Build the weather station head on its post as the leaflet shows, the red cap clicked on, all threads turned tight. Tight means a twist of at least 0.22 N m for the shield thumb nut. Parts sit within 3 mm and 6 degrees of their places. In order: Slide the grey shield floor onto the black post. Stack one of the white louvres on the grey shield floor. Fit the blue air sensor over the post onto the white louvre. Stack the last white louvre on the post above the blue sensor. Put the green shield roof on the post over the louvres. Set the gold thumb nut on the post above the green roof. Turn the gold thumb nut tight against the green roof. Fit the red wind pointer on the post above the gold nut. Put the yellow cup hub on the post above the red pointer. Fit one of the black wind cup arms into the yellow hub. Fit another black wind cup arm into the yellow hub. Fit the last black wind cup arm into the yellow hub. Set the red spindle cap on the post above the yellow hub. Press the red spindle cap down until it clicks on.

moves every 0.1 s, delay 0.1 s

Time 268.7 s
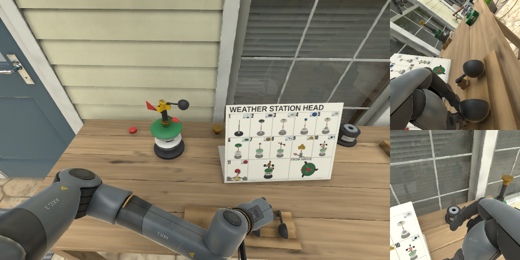C544 R649580329453581534567509573031t517514624i526578625m506543575r487540566e623582222 L548647307511592537409524467000t517464624i524444626m506456575r487460567e433596300 E505544

Lt500499500i500504499
Lt501496498i500507497m500500499r500500499
Lt501491497i499510496m500500497r500500497
Lt502487495i499510495
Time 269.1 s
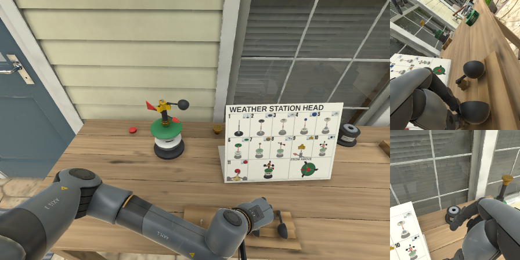C544 R649580329453581534567509573031t517514624i526578625m506543575r487540566e623582222 L549647307511592537409524467000t516465624i524448625m506456575r487460566e433596300 E505544

Li499508496m500500497r500500497
L499500500t503488496i499507496m500500497r500500497
L499497500t504491498i500504498m500500497r500500497
L500493500t503494499i500501499m500500497r500500497
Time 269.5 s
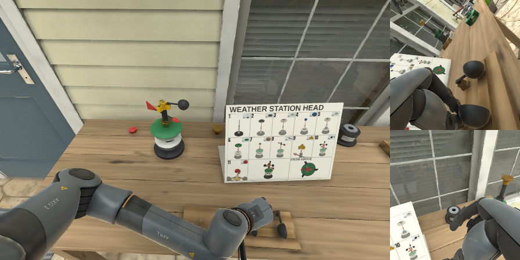C544 R649580329453581534567509573031t517514624i526578625m506543575r487540566e623582222 L548647307511592537409524467000t515464623i524450625m506456571r487460562e433596300 E505544

L500490500i500501499m500500497
L500487500t503492498i500501499r500499498
L500479500i500501499r500499499e500490507
L500470501500498500500e501486510
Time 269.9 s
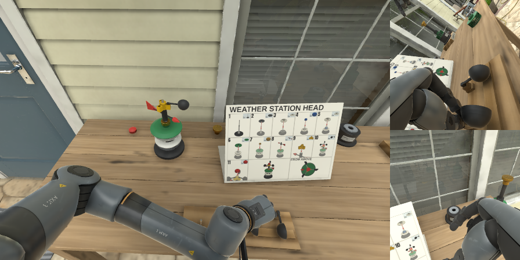C544 R649580329453581534567509573031t517514624i526578625m506543575r487540566e623582222 L548642307511592537409524467000t515466624i524450625m506456567r487459560e433594301 E505544

L500459503499495500500e504485511
L500451506500491500500e508486511
L498447510500488500500e512486510
L496446513500487500500t503491498i500502499r500500501e513485510
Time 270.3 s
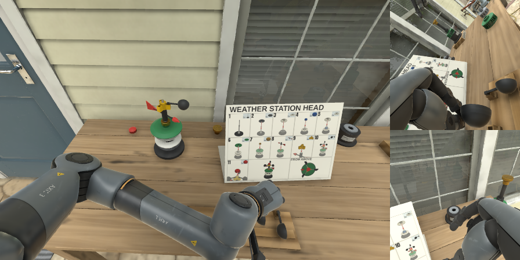C544 R649580329453581534567509573031t517514624i526578625m506543575r487540566e623582222 L548624309508592537412524458000t516465624i524449625m506456567r487459559e434588305 E505544

L493447517500488500500t504490497i500503498e509483510
L490449520500491500500t504488497i500504498m500500499r500499499
L486452523t504487496i500504498m500499498r500499498
L482454525501501501500t503492498i500502499
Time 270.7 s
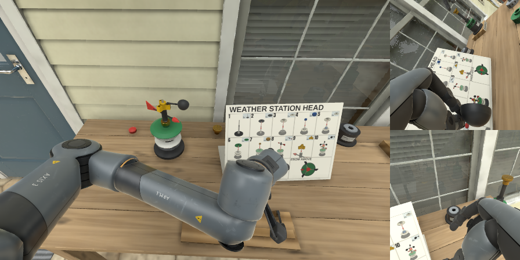C544 R648580329453581534567509573031t517514624i526578625m506543575r487540566e623582222 L545604315503593538419524446000t516465624i524449625m506456567r487458560e437581309 E505544

L477456528501506501500t503493498i500501499
L473460530500509500500t503492498i500502499m500501501r500501501
L468465531500512500500t503490497i500503498e454478492
L465470532500514500500t503488497i500504498m500501500r500500501e452477487
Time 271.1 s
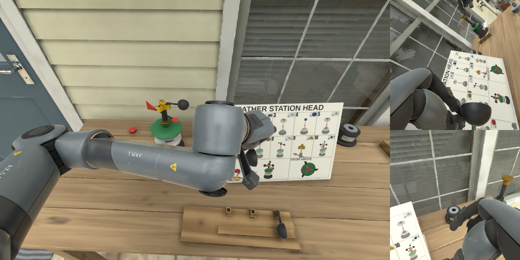C544 R648580329453581534567509573031t517514624i526578625m506543575r487540566e623582222 L534583329506592538414524454000t516465624i524449625m506456566r487458559e426572310 E505544

L462476534500515500500t503487496i499505498m500499498r500499499
L459481534500514500500i499506497r500499498
L457486534500513500500t504487496i500507497m500499498
L456490534500512500500i499507497
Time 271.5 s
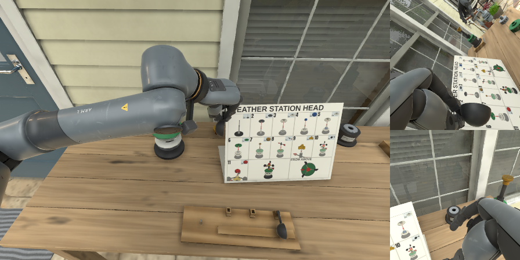C544 R649580329453581534567509573031t517514624i526578625m506543575r487540566e623582222 L519574342512592537407524471000t516464624i524449625m506455565r487458558e406563303 E505544

L455494534500511500500i499507497
L454497533500510500500i499507497
L454500532500509500500
L454503532499508500500
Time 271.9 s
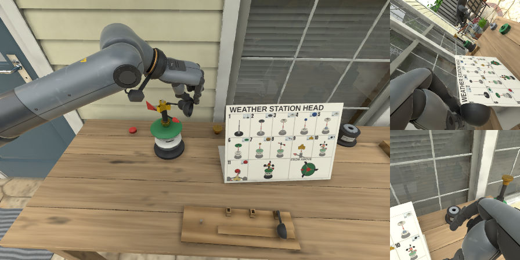C544 R649580329453581534567509573031t517514624i526578625m506543575r487540566e623582222 L500571356519592535404524487000t516464624i524449625m506455564r486458557e395558294 E505544

L455506533499509500500
L456508532500510501500
L458511530500510501500
L462515528500511500500
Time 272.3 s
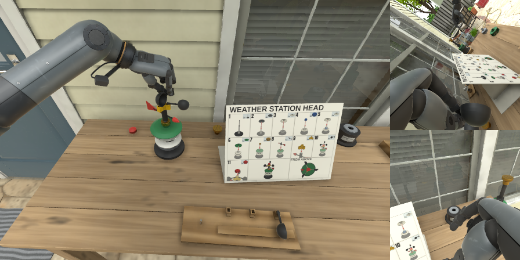C544 R649580329453581534567509573031t517514624i526578625m506543575r487540566e623582222 L478574372524592531403524502000t516464624i524449625m506455564r486458557e393560292 E505544

L470521522501511500500
L479526516501509501500
L488527509500506501500
L495523504t504490497i500503498r500499499
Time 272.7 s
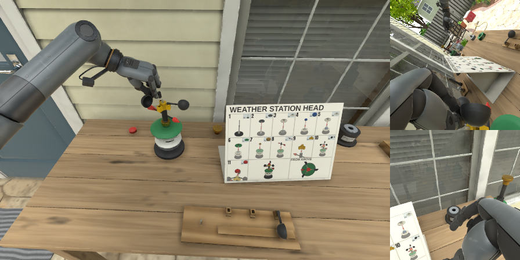C544 R649580329453581534567509573031t517514624i526578625m506543575r487540566e623582221 L466584380528592527404524516000t516464624i524449625m506455564r486458557e397564295 E505544

L499513501t503494498i500502499m500500501r500500501
L500504500m500501502
Lt503492498m500501503r500501502
Lr500501502
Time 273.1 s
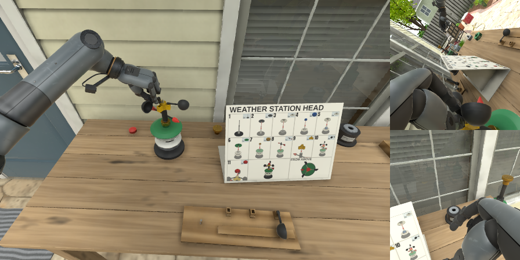C544 R649580329453581534567509573031t517514624i526578625m506543575r487540566e623582222 L466589381528592527405524517000t516465624i524449625m506456565r487458558e398566295 E505544

hold
hold
L501500498499500503500
L501501497498499506500
L502502497497499507500
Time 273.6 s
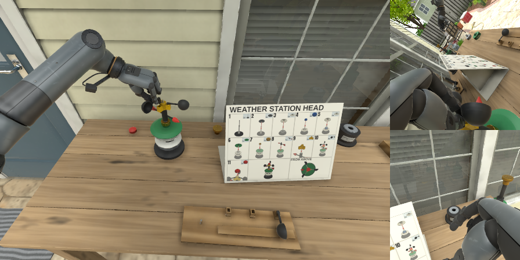C544 R649580329453581534567509573031t517514624i526578625m506543575r487540566e623582221 L466589381525593526404522517000t516465624i524449625m506456567r487458559e398566296 E505544

L502503498498499506500
L501503499
L500503499499500501500e499496500
hold
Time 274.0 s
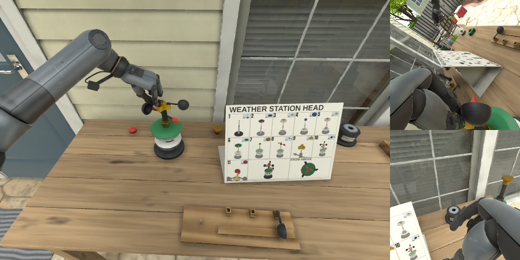C544 R648580329453581534567509573031t517514624i526578625m506543575r487540566e623582222 L466590380519595524402515515000t516465624i524449625m506456567r487458560e399565296 E505544

L500500500
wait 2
L500501500
L500502500501499500500
L500502500
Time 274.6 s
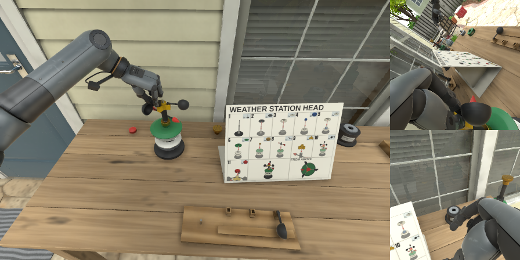C544 R649580329453581534567509573031t517514624i526578625m506543575r487540566e623582222 L466591380519595523402515515000t516465624i524449625m506456567r487458560e398564297 E505544

L499502500
L499503500
L500504500
hold
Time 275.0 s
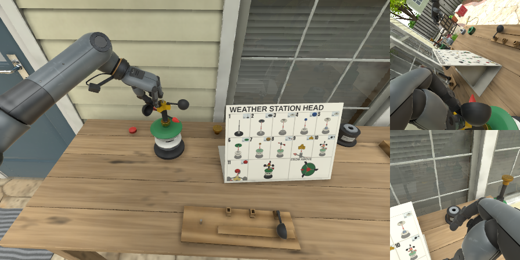C544 R649580329453581534567509573031t517514624i526578625m506543575r487540566e623582222 L466592380518595524402515514000t516465624i524449625m506456567r487458560e398564296 E505544

hold
hold
L500503499
L500507500500501501500
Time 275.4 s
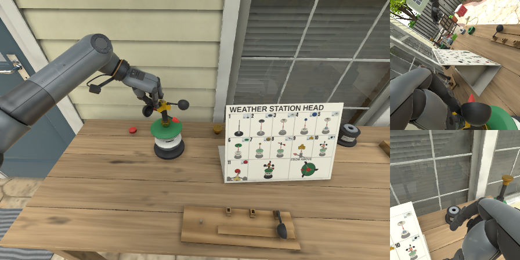C544 R649580329453581534567509573031t517514624i526578625m506543575r487540566e623582222 L466592380518595524402515514000t516465624i524449625m506456567r487458560e398564296 E505544

L500508500
L500506500
hold
hold
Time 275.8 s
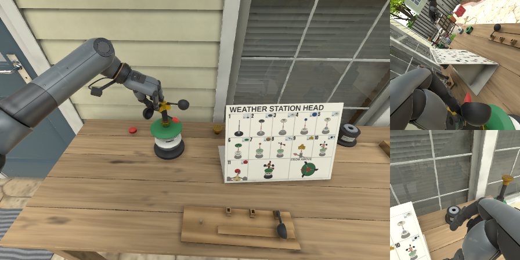C544 R649580329453581534567509573031t517514624i526578625m506543575r487540566e623582221 L466595380518595524402514515000t516465624i524449625m506456567r487458560e398565296 E505544

hold
hold
L502500499500495499500
L503500498500489500500
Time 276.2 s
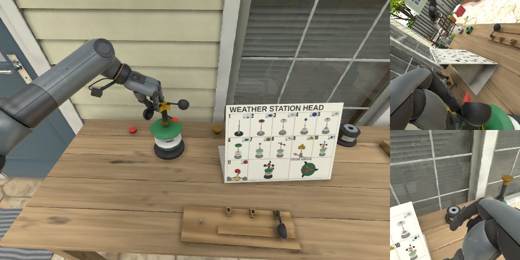C544 R649580329453581534567509573031t517514624i526578625m506543575r487540566e623582222 L466596380518595524402514515000t516465624i524449625m506456567r487458560e398566296 E505544

L505500497500482500500
L507500497500477500500
L509500497500473500500
L511500497500470500500m500500501
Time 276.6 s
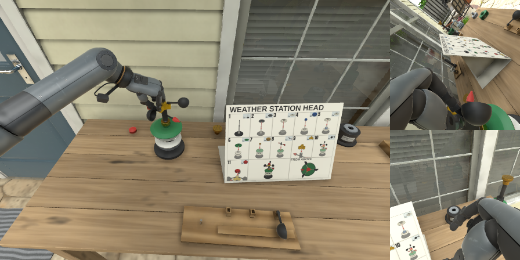C544 R649580329453581534567509573031t517514624i526578625m506543575r487540566e623582222 L468595379513595527401514495000t516465624i524449625m506456567r487458560e394565291 E505544

L512500498500469500500
L513500500500469499500t503490497i500502498m500499500
L512500502500468499500t503488496i500503498m500500498r500500499
L512500503501468500500t503487496i500504498r500499498
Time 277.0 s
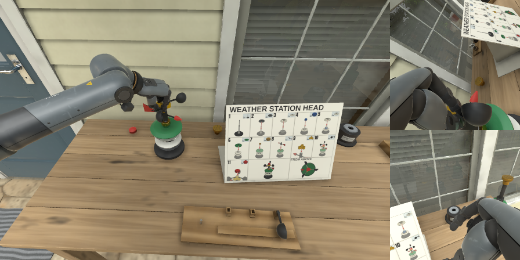C544 R649580329453581534567509573031t517514624i526578625m506543575r487540566e623582222 L472595378499596529413514453000t516465624i524449625m506456567r487458560e391564289 E505544

L511500504501468500500i500506497m500500497
L510500506500468500500i499507496r500499498
L509499507500468500500
L509500508500468500500t504487496
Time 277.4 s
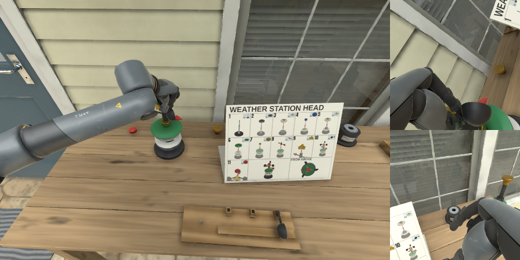C544 R649579329453581534567509573031t517514624i526578625m506543575r487540566e623582222 L476595380487596527444515419000t516464624i524449625m506456565r486457558e399570295 E505544

L507500508500471500500i499509496
L506500507500474501500
L504500506500479501500
L502500505500485501500e519497511
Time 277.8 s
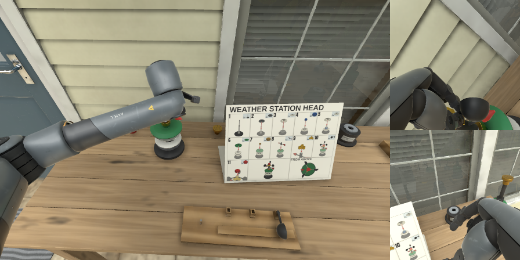C544 R649580329453582534567509573031t517514624i526578625m506543575r487540566e623582221 L480595383477596518488515402000t516461623i524446625m506455564r486457557e412573304 E505544

L501500502499492501500
hold
Lt503494498i499508497
Lt502497499i499506498m500500501r500500501
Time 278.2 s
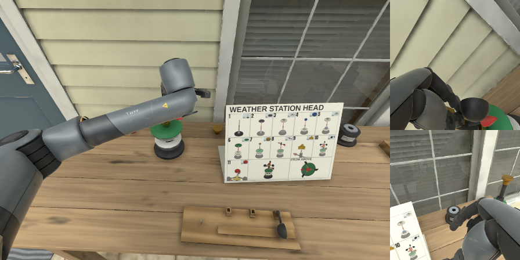C544 R649580329453581534567509573031t517514624i526578625m506543575r487540566e623582221 L480596384474596514502515401000t516461623i524446625m506455564r486457557e417572306 E505544

Lm500500502r500501502
hold
Lt502497499i500504498
L500499500t501499500i500501500m500500499r500500499
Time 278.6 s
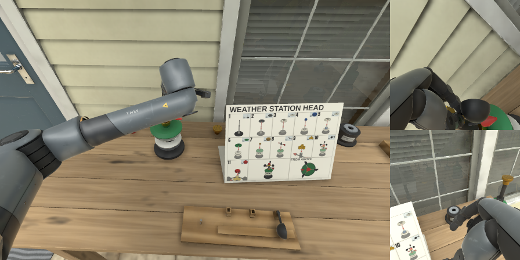C544 R649580329453581534567509573031t517514624i526578625m506543575r487540566e623582222 L480596384474596513502514401000t516463623i524446625m506455565r487458558e417572306 E505544

Lt500501500i500499500r500499499
Li500499500
Lt500502500i500498500
Lt500502500i500497500
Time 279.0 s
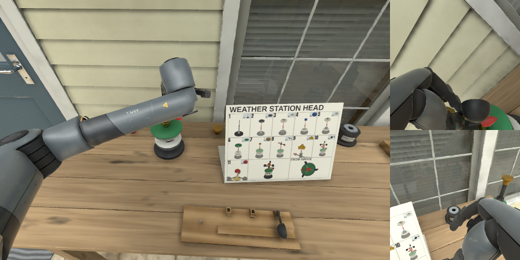C544 R649580329453581534567509573031t517514624i526578625m506543575r487540566e623582222 L480595384474596513502514401000t516464623i524445626m506455565r487458558e417572307 E505544

Lt500506500i501493500m500500501r500501501
Lt500508500i501491499m500501505r500501504
Lt501506500m500501507r500502506
Li500496500m500501507r500502506
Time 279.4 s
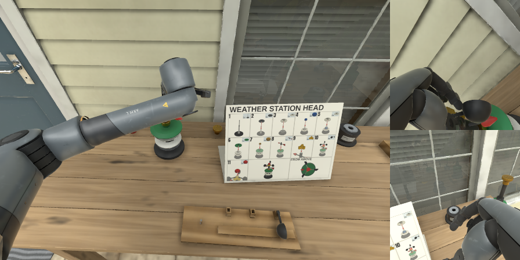C544 R649580329453581534567509573031t517514624i526578625m506543575r487540566e623582222 L480595384474596513502514401005t516469623i525438625m506456566r487458559e417572307 E505544

Lm500500505r500501505
Lm500500503
Li500501500m500499502r500500502
hold
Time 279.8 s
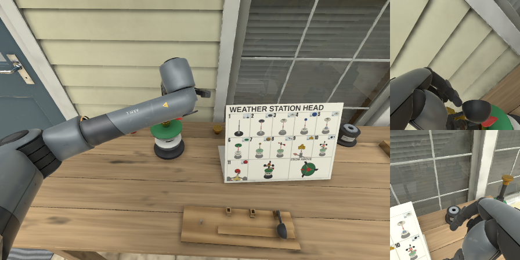C544 R649580329453581534567509573031t517514624i526578625m506543575r487540566e623582222 L480595384474596513502514401010t517472623i525435625m506457574r487460566e417572307 E505544

L500497500
L500485500
L500472499
L503468497500503500500
L506472494501506500500
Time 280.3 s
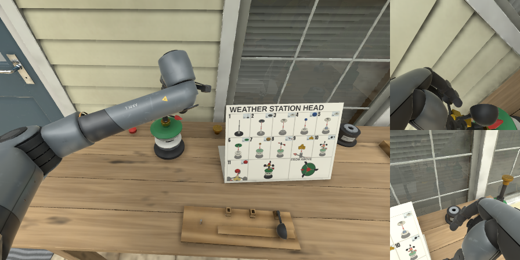C544 R649580329453581534567509573031t517514624i526578625m506543575r487540566e623582221 L480589384474596513502514401010t517472623i525435625m506456575r487460566e418570307 E505544

L511482489501507500500
L516492485501508500500
L524502479501509501500
L530509474501510501500e504503501
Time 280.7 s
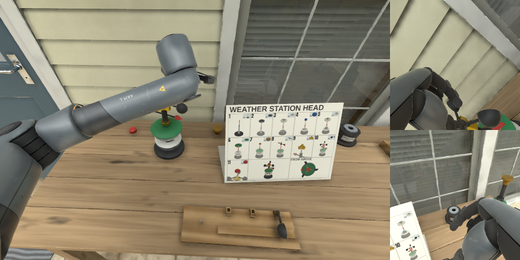C544 R649580329453581534567509573031t517514624i526578625m506543575r487540566e623582222 L484581381475595517494516401010t517472623i525435625m506456575r487460566e418568308 E505544

L535514471501511500500
L537516469501512500500
L538519468500512500500
L539519468500513500500
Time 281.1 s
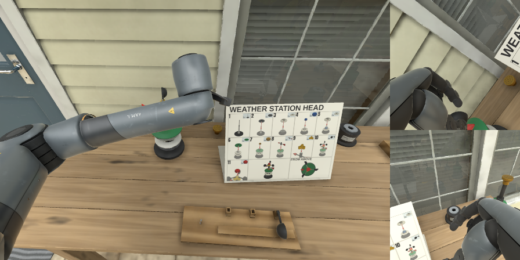C544 R649579329453581534567509573031t517514624i526578625m506543575r487540566e623582222 L500586368478595523476518405010t517472623i525435625m506456575r487460566e420571308 E505544

L538519469501514500500
L537520469501515500500
L537521469501515500500e512508501
L537522469501516500500e513507501
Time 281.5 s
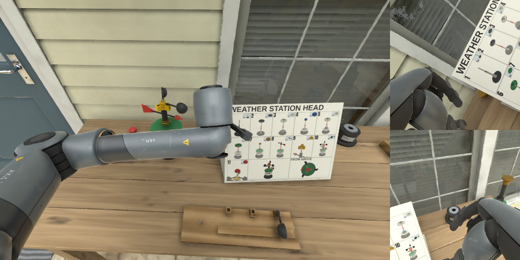C544 R648579329453581534567509573031t517514624i526578625m506543575r487540566e623582222 L517594354483594528457519412010t517472623i525435625m506456575r487460566e426576309 E505544

L536522470501516500500e513508500
L536524469500516499500
L535524469500515499500
L534525469501514499500
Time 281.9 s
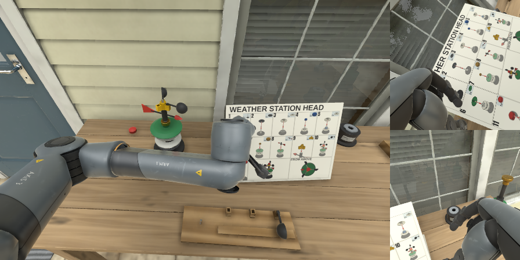C544 R649579329453581534567509573031t517514624i526578625m506543575r487540566e623582222 L533604341490594533437520425010t517472623i525435625m506456575r487460566e432580309 E505544

L534525469501514499500
L534525470501513500500e520508498
L534525470501513500500e521507498
L534526469501513499500e521509496
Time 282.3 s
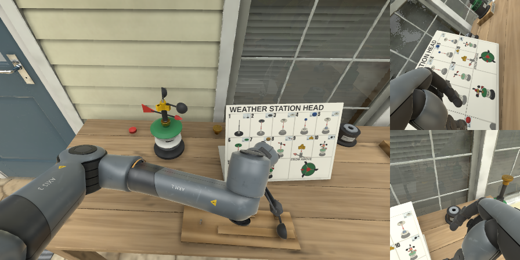C544 R649580329453581534567509573031t517514624i526578625m506543575r487540566e623582222 L549615328498593536423521440010t517472623i525435625m506456575r487460566e441585308 E505544

L532527470500512499500e521511494
L530528472500512499500e519510494
L524530477501513499500
L518531484501512499500
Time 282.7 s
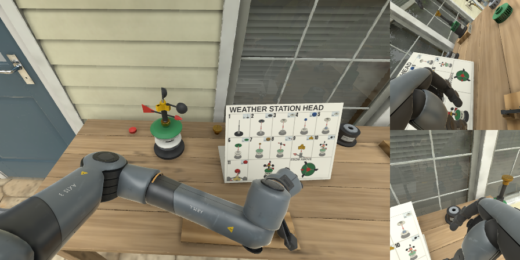C544 R649580329453581534567509573031t517514624i526578625m506543575r487540566e623582222 L561625316504593537414522453010t517472623i525435625m506456575r487460566e450589306 E505544

L510527491500508499500
L504521496500505499500
L501512498
hold
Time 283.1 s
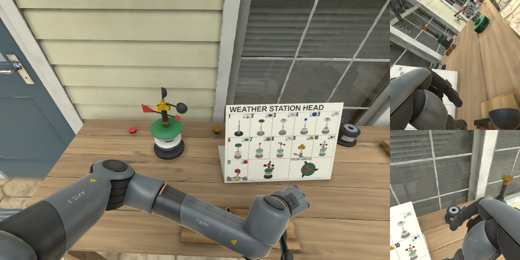C544 R648580329453581534567509573031t517514624i526578625m506543575r487540566e623582222 L569637310510592537409523466010t517472623i525435625m506456575r487460566e453592303 E505544

hold
hold
hold
L497509494t500498500i500502500
L495519488499499499500i500503499e497509494
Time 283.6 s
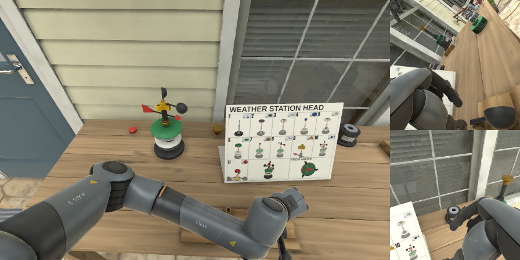C544 R649580329453581534567509573031t517514624i526578625m506543575r487540566e623582222 L569639309511592537408524468010t517472623i525435625m506456575r487460566e452593303 E505544

L496520489t500494499i499507498m500500498r500500498
L498515494500500500500t500501500i500501500m500500501r500500501
L499509497t500498500i500503500m500501500r500500499
Lt499501501i500497501m500500501r500500501
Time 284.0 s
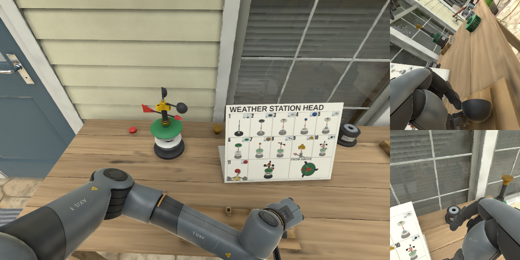C544 R649579329453581534567509573031t517514624i526578625m506543575r487540566e623582222 L568647306511593536409524467004t517468623i525440624m506456574r487460566e452596300 E505544

Lt500498500i500502500
Lt500501500i500498500
Lt500498500i500502500
Lt500496500i500504500
Li500503500
Lt500496500i500504500
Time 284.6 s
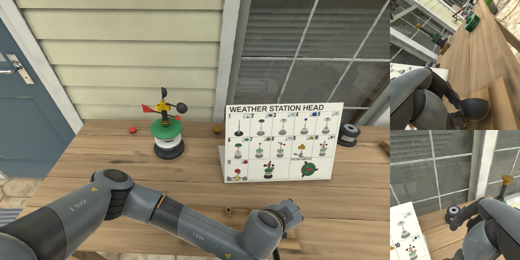C544 R649579329453581534567509573031t517514624i526578625m506543575r487540566e623582222 L567647305511593536409524467003t517468623i525441625m506456575r487460566e452597300 E505544

Lt500496500i500504500
Lt500496500
Lt500496500i500499500
Lt500500499i500502500
